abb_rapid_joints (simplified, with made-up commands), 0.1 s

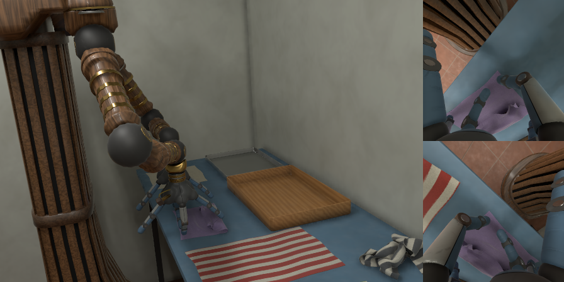R joints 85 63 -147 132 30 -76 -21, 292 -263 34, 0 0 -100, 0 100 0, 28, tips 0 -24 179, 146 0 157, 0 24 179, -146 0 157. L joints 38 34 -120 116 29 -96 1, 304 -61 34, 0 0 -100, 0 100 0, 28, tips 0 24 179, 146 0 157, 0 -24 179, -146 0 157. Torso joints 513. Base. Camera 98 -1669 725, 22 94 -26, 97 -25 -8
T_ROB_R: MoveAbsJ [85.5,62.7,-146.6,131.7,30.2,-75.6,-20.7], v10, fine, tool0;
T_ROB_R: g_MoveTo 28.4;
T_ROB_R: Set_thumb [0.0,-23.9,179.1];
T_ROB_R: Set_index [146.2,-0.1,157.4];
T_ROB_R: Set_middle [-0.2,24.1,179.0];
T_ROB_R: Set_ring [-145.8,0.0,157.3];
T_ROB_L: MoveAbsJ [37.6,34.0,-119.9,115.7,29.2,-96.2,0.6], v10, fine, tool0;
T_ROB_L: g_MoveTo 28.0;
T_ROB_L: Set_thumb [0.0,23.8,179.1];
T_ROB_L: Set_index [146.3,0.0,157.4];
T_ROB_L: Set_middle [0.1,-23.8,178.6];
T_ROB_L: Set_ring [-145.6,0.0,157.3];
Set_torso [513.0];
Set_base [0.0,0.0,0.0];

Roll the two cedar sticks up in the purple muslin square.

T_ROB_R: MoveAbsJ [87.2,61.4,-146.8,131.0,29.6,-76.1,-22.5], v80, fine, tool0;
T_ROB_R: g_MoveTo 28.0;
T_ROB_R: Set_thumb [0.0,-23.7,179.0];
T_ROB_R: Set_index [145.6,-0.1,157.3];
T_ROB_R: Set_middle [0.1,24.2,179.4];
T_ROB_R: Set_ring [-145.3,0.0,158.1];
T_ROB_L: MoveAbsJ [37.8,33.9,-120.3,115.1,29.0,-95.5,0.5], v40, fine, tool0;
T_ROB_L: g_MoveTo 27.9;
T_ROB_L: Set_thumb [0.0,24.2,178.6];
T_ROB_L: Set_index [145.6,0.0,157.1];
T_ROB_L: Set_middle [0.2,-24.4,178.6];
T_ROB_L: Set_ring [-146.0,0.0,157.0];
